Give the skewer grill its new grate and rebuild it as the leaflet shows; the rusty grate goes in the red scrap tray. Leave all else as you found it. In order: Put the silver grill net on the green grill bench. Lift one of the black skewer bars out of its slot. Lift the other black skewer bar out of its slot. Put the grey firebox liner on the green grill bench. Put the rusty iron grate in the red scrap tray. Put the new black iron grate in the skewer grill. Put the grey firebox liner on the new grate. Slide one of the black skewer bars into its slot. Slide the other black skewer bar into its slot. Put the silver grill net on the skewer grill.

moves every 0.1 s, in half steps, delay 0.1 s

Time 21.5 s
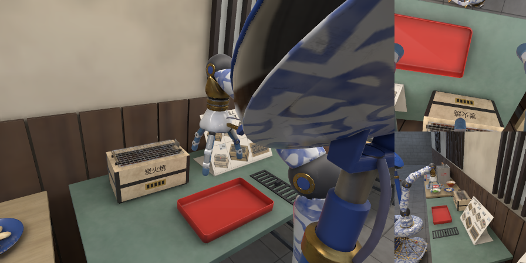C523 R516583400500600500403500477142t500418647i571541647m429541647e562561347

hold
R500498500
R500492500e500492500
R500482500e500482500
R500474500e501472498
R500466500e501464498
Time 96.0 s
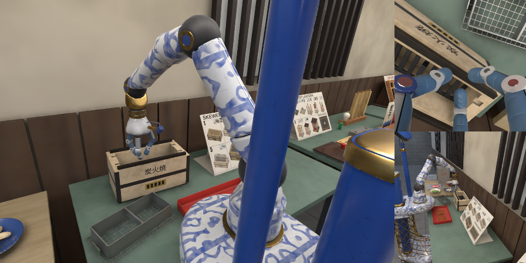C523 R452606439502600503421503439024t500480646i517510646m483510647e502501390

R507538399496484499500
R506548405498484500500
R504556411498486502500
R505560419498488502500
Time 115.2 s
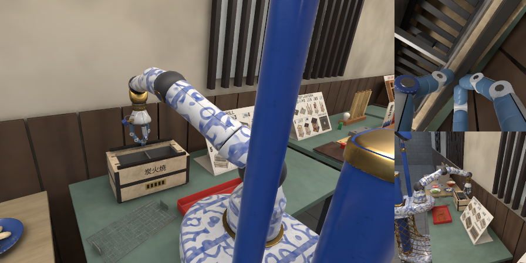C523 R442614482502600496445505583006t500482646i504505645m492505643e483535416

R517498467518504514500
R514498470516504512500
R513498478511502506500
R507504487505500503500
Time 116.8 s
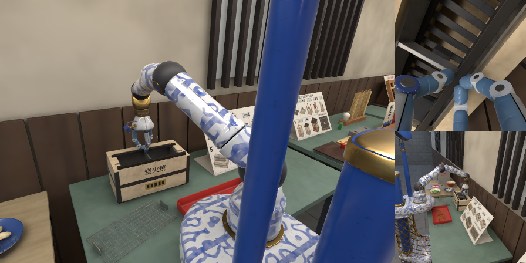C523 R447617475504600494447507584006t500483646i504505645m493505643e483530411

hold
hold
R500500500t500512494i492489493m509494494
Rt500504498i497496498m503498498
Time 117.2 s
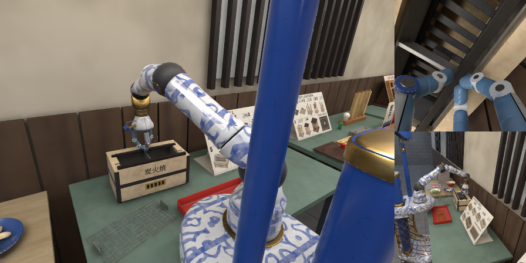C523 R447617475504600494447508584006t500483646i504505645m493505643e483530412

Rt500499500i501500500m499500500
Rt500499500i501501500m499501500
Rt500499500i502501500m499501500
Rt500498500i502501500m498501500
Rt500497500i503501500m498501500
Ri503501500m498501500
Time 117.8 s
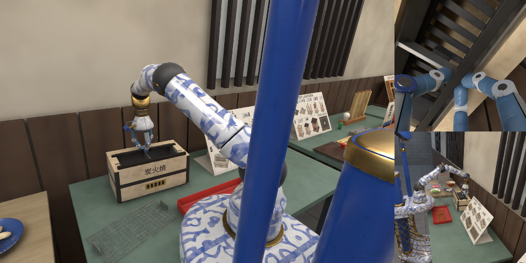C523 R447618475504600494447508584012t500479647i507507646m490507644e483530412

Rt500500499
Rt500502500
Rt500503500
hold
hold
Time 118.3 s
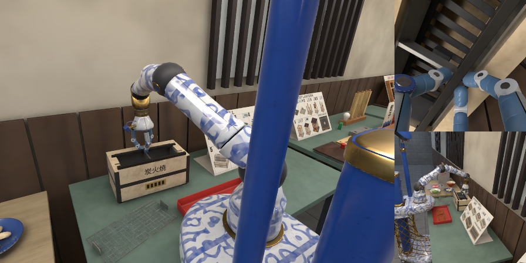C523 R447618475504600494447508584014t500480647i509507645m489508644e483530412

hold
R500482500
R502466498
R509456488502500502500
R518454473i506503501m497501502
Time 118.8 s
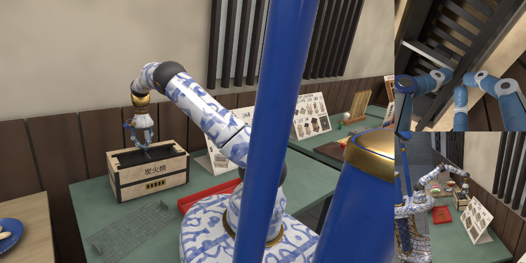C523 R447614475504600494447508584014t500480647i509508646m489508644e483529411

R533462450504502503500i508503501m495502502
R543474429505504503500t500499500m495502502e528426426
R549478424505502503500m496502501
R546482428506502501500i502500500m497501501
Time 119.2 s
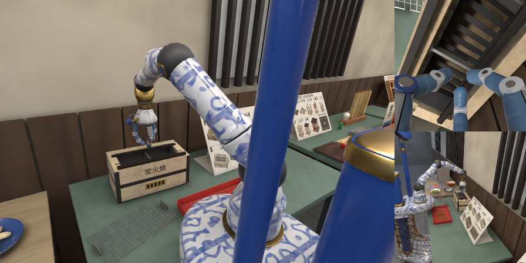C523 R454606463501600498448503585022t500480647i516510646m485509646e491511396

R536486446504502501500
R524490462i501500500
R512496482
hold
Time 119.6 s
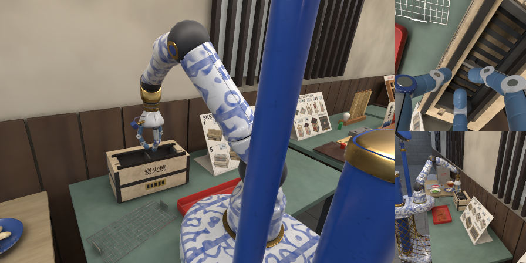C523 R460603453499600500448499586024t500479647i517510646m483510646e496505389

hold
hold
R502516500
R502534500
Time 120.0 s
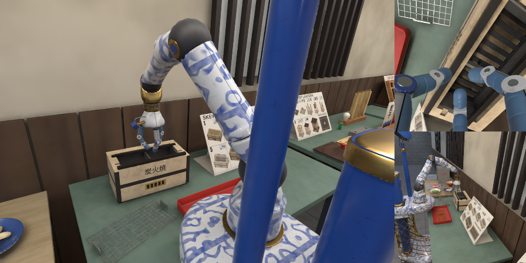C523 R461603452500600500449500586025t500479647i518510647m483510646e497504389

R502546500
R500546500
R500538500
R500528500
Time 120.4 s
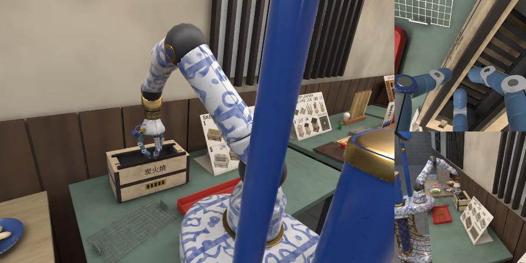C523 R461612452500600500449500586025t500479647i518510647m483510646e494507391

R502514500
R502504500
hold
hold
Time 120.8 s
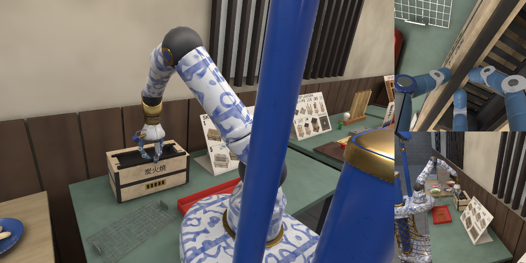C523 R461616452500600500449500586025t500479647i518510646m483510646e492508392

Rt500505500i496498500m504498500
hold
Rt500505500i496498500
Rt500499500i496498500m504498500
Ri496497500
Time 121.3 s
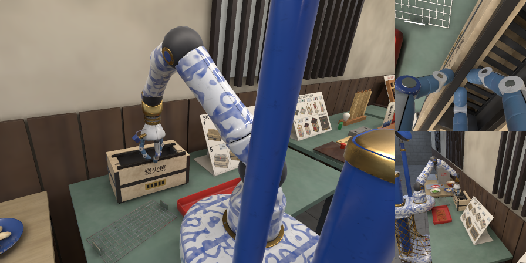C523 R461616452500600500449500586018t500483647i514509647m486509646e493508392

Rt500499499i500499500m504497500
Ri501500500m504497500
Rm502498500
Rt500507498i492495496m506496496
Rt500512495i485491492m513492491
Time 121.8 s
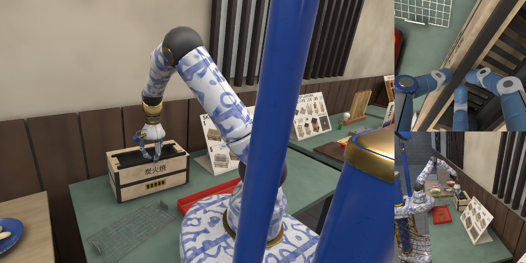C523 R461616452500600500449500586015t500482646i513508646m489507647e493508392

Rt500516492i480489488m518489487
Ri486490491m514489490
Rt500515493i487490491
hold
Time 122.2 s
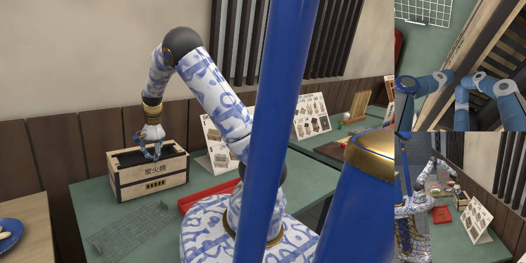C523 R461616452500600500449500586006t500483646i506506644m494506644e492508392

hold
R498496502498500498500
R497492505495500497500
R499488506493500496500
R501488506493500496500
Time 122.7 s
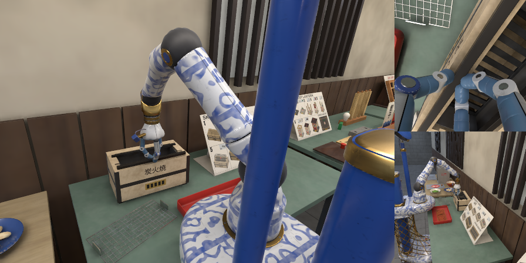C523 R461615453501600498449502586006t500483646i506506644m494506644e492509393

hold
R500494502
hold
hold
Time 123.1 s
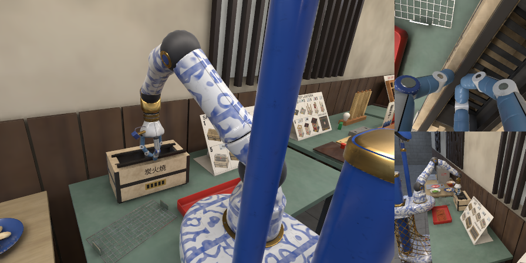C523 R461614453503600495449506586006t500483646i506506644m494506644e491510394

R494500507493500496500
R488502516487500493500
R481504525480500490500
R478506528474500488500
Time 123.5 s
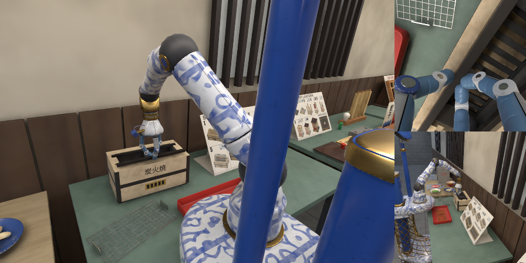C523 R459614456506599488449513585006t500483646i506506644m494506644e488516400

R481506525477500491500
R486506518485500495500
R494506509493500496500
R499510504
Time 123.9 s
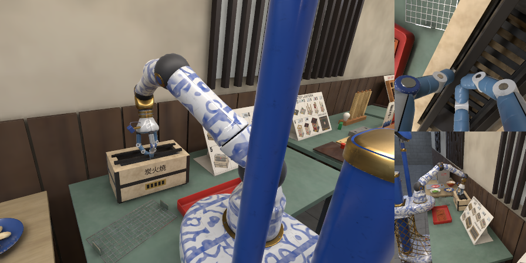C523 R456615460512596475450528582006t500483646i506506644m494506644e485525409

R507508506
R511504508
R505506513
R496504511504500499500e490512498
